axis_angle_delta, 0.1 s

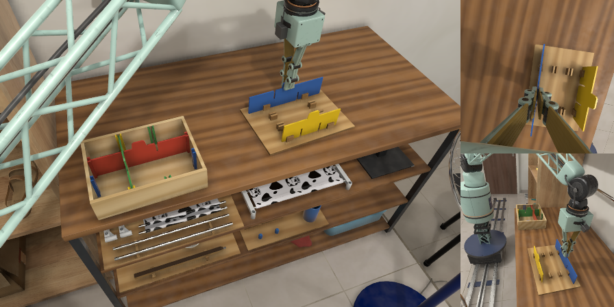R 641 -827 94, 0 -1 -100, -100 -8 0, 3. Camera -143 -349 784, 61 -23 -76, -33 -94 2

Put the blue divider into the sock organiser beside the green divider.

position: 0.0 0.0 1.4; gripper: 0.0
